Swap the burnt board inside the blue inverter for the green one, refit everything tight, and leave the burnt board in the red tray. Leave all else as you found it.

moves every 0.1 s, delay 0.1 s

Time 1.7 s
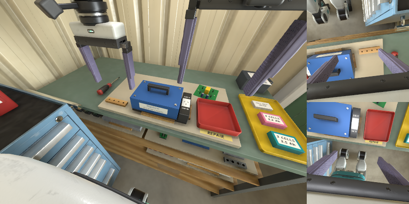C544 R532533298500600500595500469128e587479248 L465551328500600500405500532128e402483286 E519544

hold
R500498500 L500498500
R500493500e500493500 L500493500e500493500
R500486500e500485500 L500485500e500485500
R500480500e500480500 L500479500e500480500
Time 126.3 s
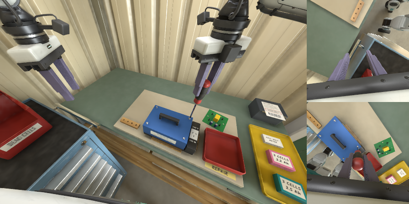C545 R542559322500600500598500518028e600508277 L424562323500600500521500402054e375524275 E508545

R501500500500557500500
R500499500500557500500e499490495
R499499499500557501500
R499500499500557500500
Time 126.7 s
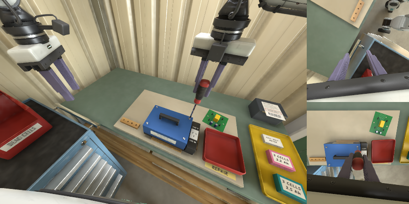C545 R542559322500600500577500436028e600504275 L424562323500600500522500402054e375524275 E508545

R500500500500557500500e498489495
R500499500500557500500
R500499500501557500500
R500500500501557500500e497488494
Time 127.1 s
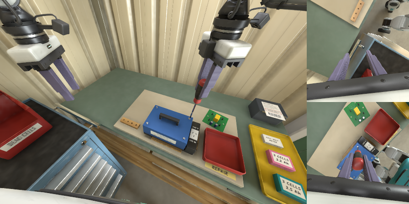C545 R542559322500600500500500400028e599500273 L424562323501600501522500402054e375524275 E508545

R500500500500557500500
R500500500500557500500
R499500500500557500500e495487494
R499500500501557500500
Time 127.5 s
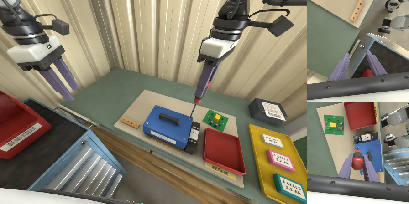C545 R542559322500600500423500436028e597495271 L424562323500600500521500402054e375524275 E508545

R500499500501557500500
R500499500500557500500
R500500500500557500500e491486493
R499500500500557500500
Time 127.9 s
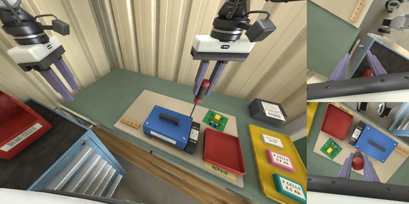C545 R542559322500600500402500518028e595490268 L424562323500600500521500402054e375524275 E508545

R499499500500557500500
R500499500500558500500e489485492
R501501500500554500500
R500505500500533500500e499499500
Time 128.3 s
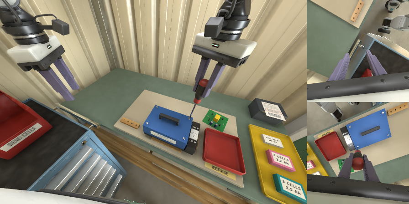C545 R542559322500600500451500587028e590483265 L424562323500600501522500402054e375524275 E508545

R500509500500507500500e506509506
R501507500500477500500
R500504500499453500500
R500504500499443500500
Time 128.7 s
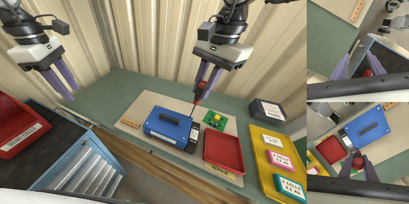C545 R542561322500600500446500584028e591485266 L424562323501600501521500402054e375524275 E508545

R501504500499441500500
R501504499500440500500e509514506
R501503499500440500500e508513505
R501503500499441500500
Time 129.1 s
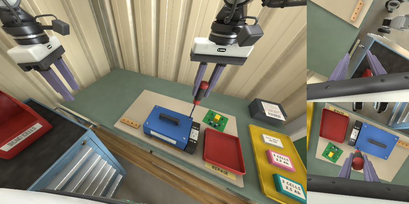C545 R542561322500600501401500510028e595491269 L424562323501600501521500402054e375524275 E508545

R502503501499441500500
R502503500499441500500e506512505
R501503500500441500500e503507503
R501503500500441500500
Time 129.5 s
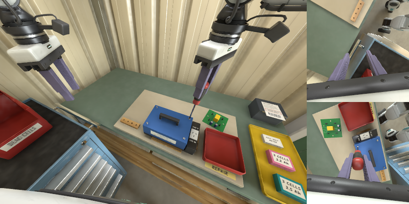C545 R542561322500600500429500430028e598496271 L424562323501600501522500402054e375524275 E508545

R501503500499440500500e503510505
R501503501499440500500
R501504500500441500500
R501503500500441500500
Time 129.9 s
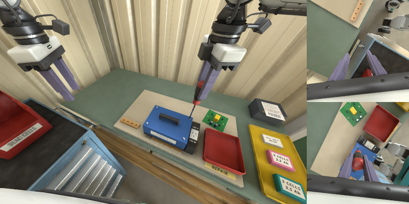C545 R542561322500600500522500402028e600502274 L424562323501600501521500402054e375524275 E508545

R501503501500441500500e502510504
R501503501499441499500
R501504501500441499500
R501504501500441500500
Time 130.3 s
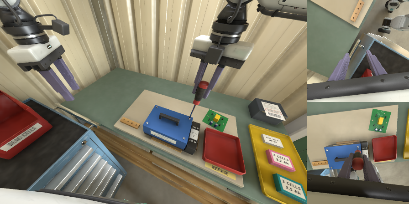C545 R542561322500600500584500446028e600505275 L424562323501600501522500402054e375524275 E508545

R501503501500441500500e501509504
R500504501500440499500
R500503500500445499500
R501498500500469500500
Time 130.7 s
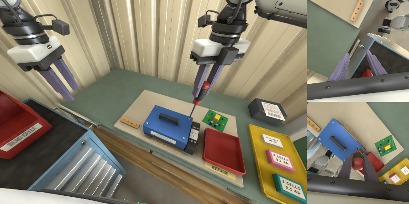C545 R542561322500600500595500531028e600509277 L424562324501600501521500402054e375524275 E508545

R501494500500498500500
R501494500500527500500e498490497
R500497500500547500500e498488496
R500499500500556500500
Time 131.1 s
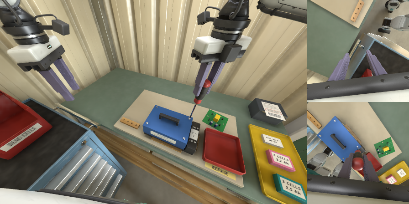C545 R542559322500600500598500518028e600508277 L424562323500600500522500402054e375524275 E508545

R500500500500557500500
R500500500500557500500
R500500500500557500500e499489495
R500499500500557500500
